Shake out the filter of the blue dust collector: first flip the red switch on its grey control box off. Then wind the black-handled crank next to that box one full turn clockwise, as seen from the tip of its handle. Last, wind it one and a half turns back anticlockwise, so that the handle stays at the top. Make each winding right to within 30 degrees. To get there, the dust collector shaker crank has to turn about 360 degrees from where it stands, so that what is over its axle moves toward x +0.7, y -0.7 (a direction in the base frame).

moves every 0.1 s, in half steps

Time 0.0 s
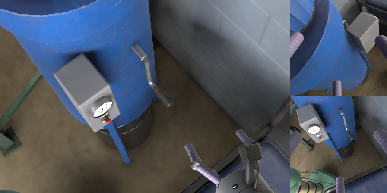C567 R519676297465548581581472552102e461611246 L381663366586550515517500401102e312612274

R498496497500500500460 L498498497
R489510502496500501460
R476530511486502500460
R454558525475504502460
R436582537466506503460
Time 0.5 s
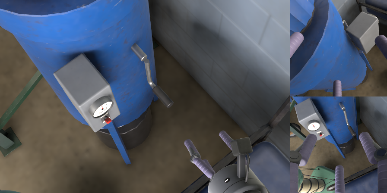C567 R516682299466554577582477553062e459610246 L382663365586550515517500401102e312612274

R424598545462508504460
R417608549460510505460
R416610550462512508460
R416610550466514510460
R416610550470514512475
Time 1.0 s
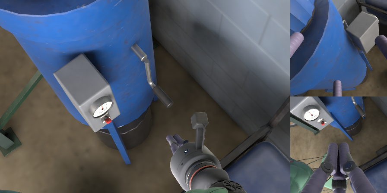C567 R500704309467570563586494551002e454610244 L381663366586550515517500401102e312612274

R416612550474514515500 L499496498
R414612551479514519500
R414612551483516521500
R413610554488516525500
R413608554493516529500
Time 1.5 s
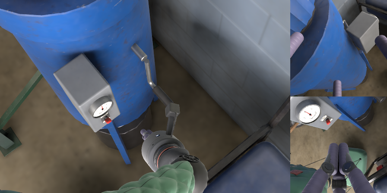C567 R484726320463573557590513542002e462614246 L381663366586550515517500401102e312612274

R413610554499516532500
R413610554504516536500
R413608554509514539500
R415604553513514542500
R428590547516512540500
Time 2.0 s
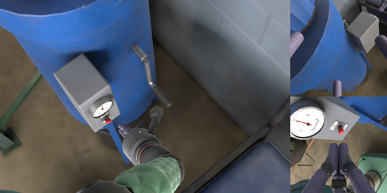C567 R467747331451561563587534535002e478628260 L381663366586550515517500401102e312611274

R443570537515510533500
R463546524513506523500
R480522513
R492508505
hold
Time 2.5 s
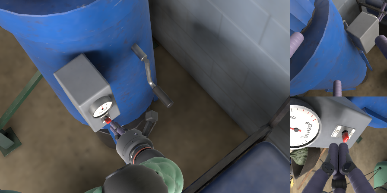C567 R461755336446550568583543535002e487641268 L381663366586550515517500401102e312611273

hold
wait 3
R498496497
R498494497
hold
R498494497
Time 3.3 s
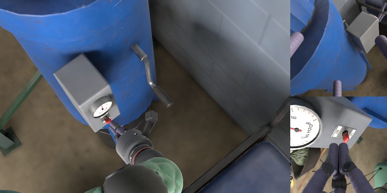C567 R460755336446550568583543535002e487642268 L381663366586550515517500401102e312611274

hold
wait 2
R488506510
R478514524
R470524534
R471528533500502500500
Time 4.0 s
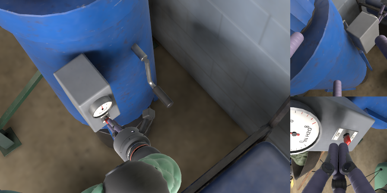C567 R458757339446550568583543535002e487643271 L381663366586550515517500401102e312611274

R479532523
R486534512
R493536504
R494538502
R492530505
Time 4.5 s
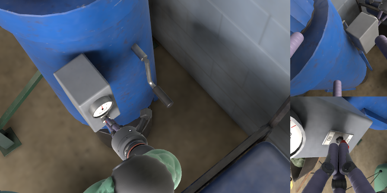C567 R456764341447550568584543534002e489649275 L382663365586550515517500401102e312611274

L495500503
hold
hold
hold
hold
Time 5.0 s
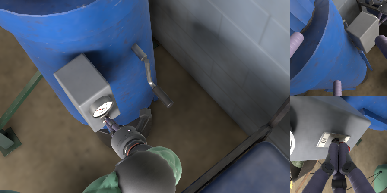C567 R456766342446550568584543534002e489652276 L381663366586550515517500401102e312611274

R518498484504498499500
R542500470510498501540
R581512466522496497540
R608528475531494496540 L499496496
R620548501538492492540
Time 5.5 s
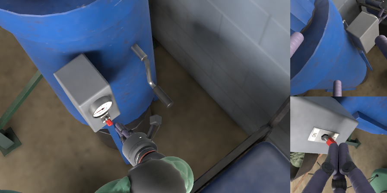C567 R465768338446544571583539539002e495656273 L381663366586549514517500401102e312611273

R620564527541490493540
R616574546541490493540
R613576555541492493530 L497498499
R608576556541492493500
R605574558541492493500
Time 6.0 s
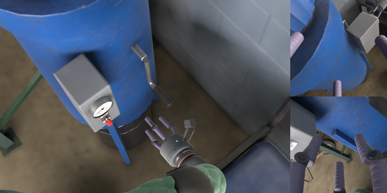C567 R488782346442526577581523554054e507683277 L382663366586550515517500401102e312611273

R594572563541494493500
R578568571541494493500
R537554583536494493500
R499536594532496494500
R468518590521498496500
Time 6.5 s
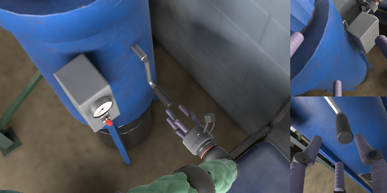C567 R502795361438509578578505562054e509712285 L382663366586550515517500401102e312611273

R457504576
R465498549
R480494528
hold
R497496502500500500460
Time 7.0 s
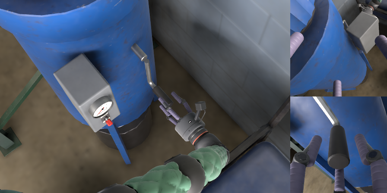C567 R496796371438505578578501562054e506716291 L381663366586550515517500401102e312611273

hold
hold
hold
hold
hold
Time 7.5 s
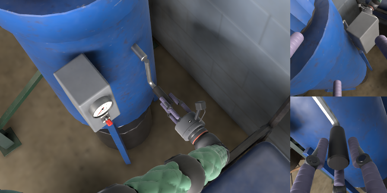C567 R496796371438505578578501563025e505716291 L381663366586550515517500401102e312611273

hold
hold
hold
hold
R484500487498502504500
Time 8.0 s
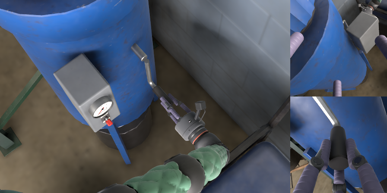C567 R496796371438505578578500562025e505716291 L381663366586550515517500401102e312611273

R466500474494502506500
R441492453490502514500
R417480435485500517500
R401462421479500523500
R393440417478498524500
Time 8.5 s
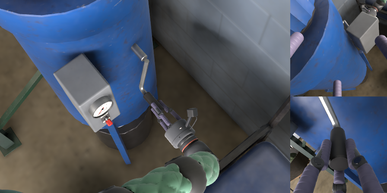C567 R487793363439504579579512560024e506709288 L382663366586550514517500401102e312611273

R397418419479498526500
R403398425479498526500
R418380437479498526500
R433366448481498526500
R452356462479500526500
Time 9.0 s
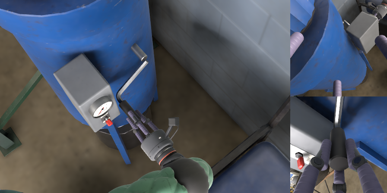C567 R470775350438505579575536556024e505687282 L382663366586550514517500401102e312611273

R468350476479500526500
R487346492480500528500
R506348506479500526500
R525352520480502525500
R541356533479502523500
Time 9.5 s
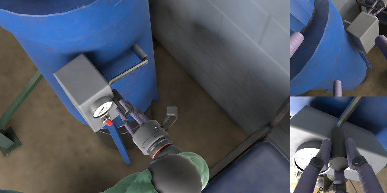C567 R468747349438506578566558548024e499659277 L382663366586550514517500401102e312611273

R559368547480502525500
R574380559479504526500
R586398570479502526500
R599414579479504526500
R609438587480504525500
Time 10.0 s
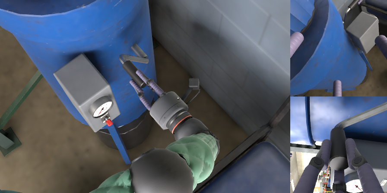C567 R482725360437504577552576539024e496647276 L381663365586550515517500401102e312611273

R615458592479506523500
R619482594482506519500
R619506594485506514500
R615530592491506508500
R609552587
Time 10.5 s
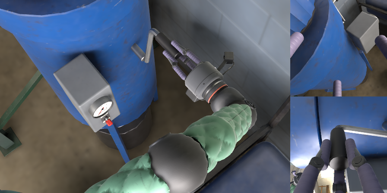C567 R505722377437504577540587529024e503656285 L381663366586550515517500401102e312611273

R600572580
R590592572
R578608561
R565622553
R550634539
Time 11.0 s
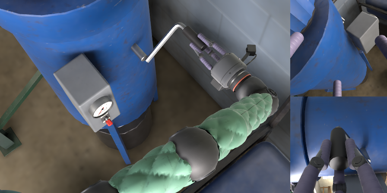C567 R522740391437503578539587528024e510684296 L381663366586550515517500401102e312611273

R534642526498502494500
R515648512
R497652499
R477648484
R461644470
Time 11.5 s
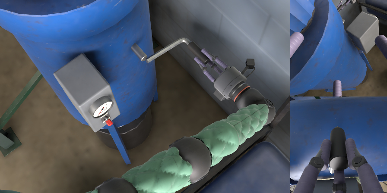C567 R525767393437503578540587528024e509714300 L381663365586550515517500401102e312611273

R443634456
R428624444
R412608431
R402590423e497492473
R396570417
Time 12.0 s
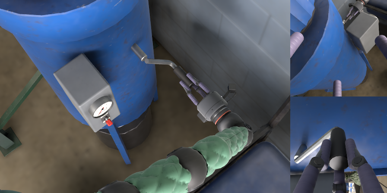C567 R512789384438503579540587528024e507722296 L382663366586550514517500401102e312611273

R398546421
R413526433
R433512448
R454504466
hold
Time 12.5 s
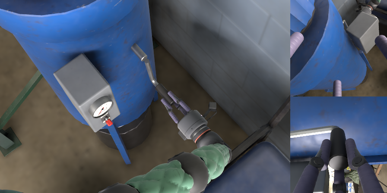C567 R498795372439503579540587528025e507716292 L382663366586550514517500401102e312611273

hold
hold
hold
hold
R507500507500498493500
R525502520504498488500
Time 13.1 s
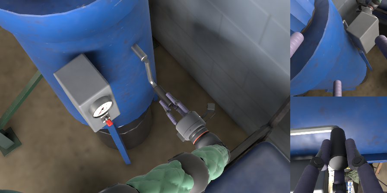C567 R497795372438503578541587529024e507716292 L381663365586550515517500401102e312611273

R554494543508498483500
R579482563510500479500
R595460576514502477500
R601438582517502475500
R599414579517504475500
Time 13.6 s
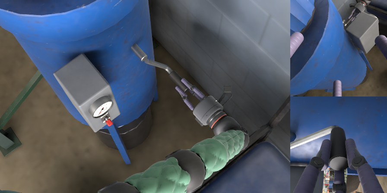C567 R512789384437504577552577538024e506722296 L381663366586550514517500401102e312611274

R590394572519502474500
R575374561519502474500
R561358549520502472500
R543346534519502474500
R525338520520502472500
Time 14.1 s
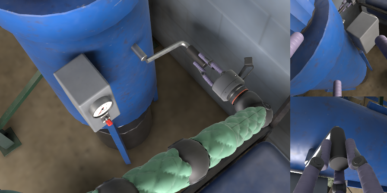C567 R525766394437505578564561547025e508714300 L382663366586550515517500401102e312611273

R504336502521500474500
R482336488520500472500
R461340470519500474500
R443348456521498474500
R423364440521498474500
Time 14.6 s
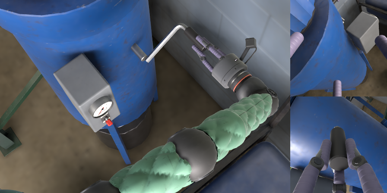C567 R520737390438505578573541555024e508683295 L382663366586550514517500401102e312611273

R408380429520498472500
R393400417521498474500
R383422409520496475500e452376438
R377450403520496475500e453396440
R373474401520496475500
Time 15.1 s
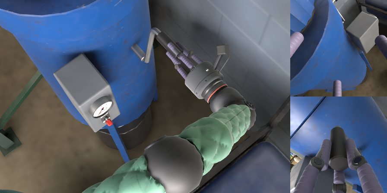C567 R501721374439505579579518559024e500654283 L381663366586550514517500401102e312611273

R372502399520494475500
R374526403518496476500
R379552407511496481500
R385574412
R399596422501496494500
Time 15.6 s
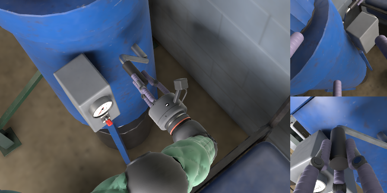C567 R478728356439504579579501561024e494648274 L381663365586550514517500401102e312612273

R413614433
R429628446
R444640458
R464648474
R482656488
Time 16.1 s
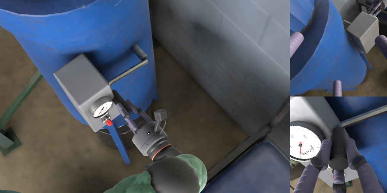C567 R467754348438503578578499562024e499665277 L381663366586550515517500401102e312612273

R503656505
R522654519
R542646535
R559638547
R575620561
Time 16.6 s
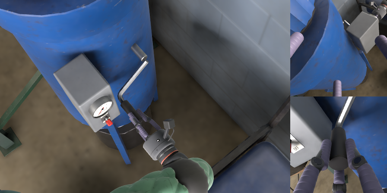C567 R474782353438503578578500562024e505693283 L381663366586550515517500401102e312612273

R590604572
R601584582
R611562590
R617536595
R621514598
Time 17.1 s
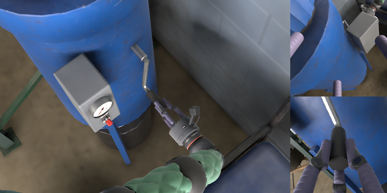C567 R494795369437503577577500563024e506714290 L381663365586550515517500401102e312612273

R624486598
R620462596
R615438592
R606414586
R594392575
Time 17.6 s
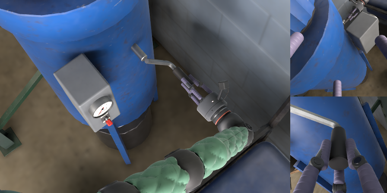C567 R515787386436503577577500564025e506724297 L381663366586550515517500401102e312612273

R580374565
R564356551
R547344539
R526336521
R506334506
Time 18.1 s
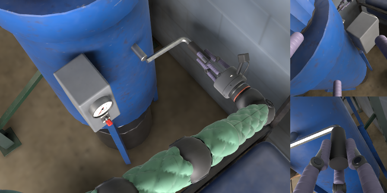C567 R525761394438504578578500562024e509710300 L382663366586550514517500401102e312612273

R486336490
R466340474
R447352458
R429362446
R412380431
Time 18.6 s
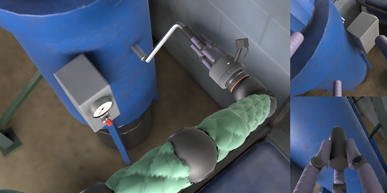C567 R518733388439504579579500561024e508677294 L382663366586550514517500401102e312612273

R398398421
R393424417
R394448419
R410470432
R431488449
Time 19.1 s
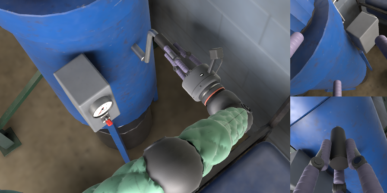C567 R500721374439504579579499561024e500653282 L381663365586550514517500401102e312612273

R458496468e479484483
Re487496492
R487500492
hold
hold
hold
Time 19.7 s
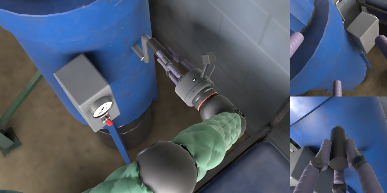C567 R497720371438504579579499562024e497651280 L382663366586550514517500401102e312612273

R493500497496498501540
R494500499496498501540
R494500499496498501540
R496500498497498499540
R499496498499500498538
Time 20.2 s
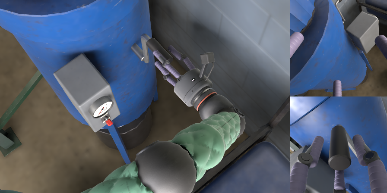C567 R496721371438505578578500562058e497651280 L381663366586550515517500401102e312612273

hold
hold
hold
R505496492
R513492480
R529490460
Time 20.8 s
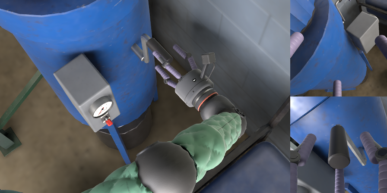C567 R497721370438505578578500562070e497651279 L381663366586550514517500401102e312612273

R544484440
R555482426
R561482417
R557484422
R547486436
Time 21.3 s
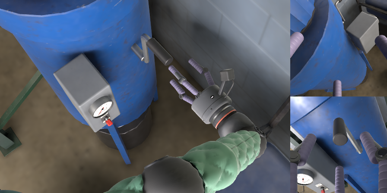C567 R507718357438505578578500562070e500650272 L382663365586550514517500401102e312612273

R532488453
R516492473
hold
R501494494
hold
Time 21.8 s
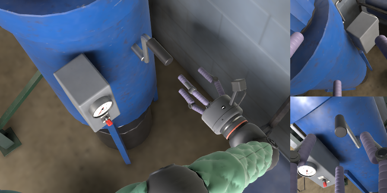C567 R512717351438505578578500562070e501649270 L381663366586550514517500401102e312612273

hold
hold
hold
R496496498
R494496499
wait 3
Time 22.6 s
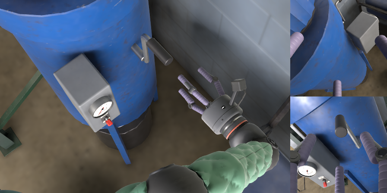C567 R512717351438505578578500562070e501649270 L382663366586550515517500401102e312612273

hold
hold
hold
hold
hold
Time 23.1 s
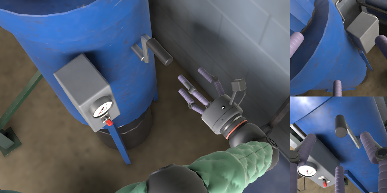C567 R512717352438505578578500562070e501649270 L382663366586550515517500401102e312612273

done
